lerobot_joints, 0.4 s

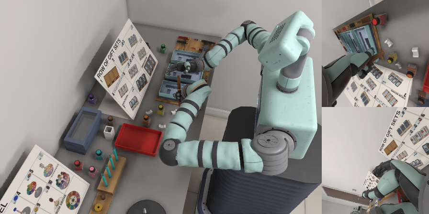R joints 30 70 -42 134 115 21 54, 433 -106 284, 10 92 39, 97 1 -25, 54, tips 13 5 105, 20 71 105, 5 73 105. L joints 80 26 -73 115 62 -95 4, 455 -67 146, 85 17 -49, 14 84 53, 0, tips 45 -84 65, 19 -37 47, 5 -37 44. Torso joints 238. Base. Camera 277 723 1142, 16 -59 -79, -97 -26 0
{"right_j1.pos": 30.0, "right_j2.pos": 69.8, "right_j3.pos": -41.6, "right_j4.pos": 133.8, "right_j5.pos": 114.7, "right_j6.pos": 21.0, "right_j7.pos": 53.8, "right_grip.pos": 67, "right_thumb_x.pos": 12.8, "right_thumb_y.pos": 5.3, "right_thumb_z.pos": 104.8, "right_index_x.pos": 19.7, "right_index_y.pos": 70.9, "right_index_z.pos": 105.4, "right_middle_x.pos": 5.1, "right_middle_y.pos": 73.2, "right_middle_z.pos": 105.3, "left_j1.pos": 80.2, "left_j2.pos": 25.6, "left_j3.pos": -73.2, "left_j4.pos": 114.9, "left_j5.pos": 61.5, "left_j6.pos": -95.3, "left_j7.pos": 3.5, "left_grip.pos": 0, "left_thumb_x.pos": 45.2, "left_thumb_y.pos": -83.9, "left_thumb_z.pos": 65.4, "left_index_x.pos": 18.9, "left_index_y.pos": -37.4, "left_index_z.pos": 47.4, "left_middle_x.pos": 4.7, "left_middle_y.pos": -37.0, "left_middle_z.pos": 44.0, "t1.pos": 238.2, "forward.pos": 0.0, "left.pos": 0.0, "turn_left.pos": 0.0}

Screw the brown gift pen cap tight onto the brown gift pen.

{"right_j1.pos": 41.5, "right_j2.pos": 75.9, "right_j3.pos": -41.2, "right_j4.pos": 125.8, "right_j5.pos": 121.8, "right_j6.pos": -13.6, "right_j7.pos": 65.5, "right_grip.pos": 48, "right_thumb_x.pos": 12.8, "right_thumb_y.pos": 11.9, "right_thumb_z.pos": 104.9, "right_index_x.pos": 19.7, "right_index_y.pos": 63.9, "right_index_z.pos": 105.4, "right_middle_x.pos": 5.1, "right_middle_y.pos": 64.3, "right_middle_z.pos": 105.4, "left_j1.pos": 85.9, "left_j2.pos": 20.0, "left_j3.pos": -76.4, "left_j4.pos": 111.2, "left_j5.pos": 72.2, "left_j6.pos": -113.6, "left_j7.pos": 13.4, "left_grip.pos": 0, "left_thumb_x.pos": 46.0, "left_thumb_y.pos": -83.8, "left_thumb_z.pos": 65.3, "left_index_x.pos": 19.0, "left_index_y.pos": -39.5, "left_index_z.pos": 46.6, "left_middle_x.pos": 4.6, "left_middle_y.pos": -39.9, "left_middle_z.pos": 43.3, "t1.pos": 238.0, "forward.pos": 0.1, "left.pos": 0.1, "turn_left.pos": 0.0}
